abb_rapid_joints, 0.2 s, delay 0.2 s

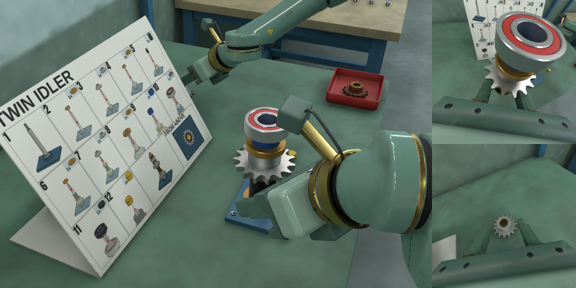R joints 94 38 -119 63 -154 51 80, 721 -417 56, 67 -38 -64, -49 -87 1, 58. L joints 43 38 -11 123 100 -106 -149, 521 197 243, 53 -55 -65, -72 -70 0, 42. Torso joints 289. Base. Camera 529 591 610, 10 -80 -60, -99 -12 0
T_ROB_R: MoveAbsJ [94.4,37.7,-119.1,63.1,-153.5,50.8,80.1], vmax, fine, tool0;
T_ROB_R: g_MoveTo 57.8;
T_ROB_L: MoveAbsJ [43.4,38.5,-11.2,122.9,99.6,-105.7,-148.7], vmax, fine, tool0;
T_ROB_L: g_MoveTo 42.0;
Set_torso [288.5];
Set_base [0.0,0.0,0.0];

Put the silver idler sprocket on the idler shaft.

T_ROB_R: MoveAbsJ [88.3,35.7,-116.2,51.1,-146.9,33.8,73.8], vmax, fine, tool0;
T_ROB_L: MoveAbsJ [43.4,38.6,-11.1,123.1,99.8,-105.6,-148.6], vmax, fine, tool0;
T_ROB_L: g_MoveTo 32.2;
Set_base [0.0,0.2,0.0];
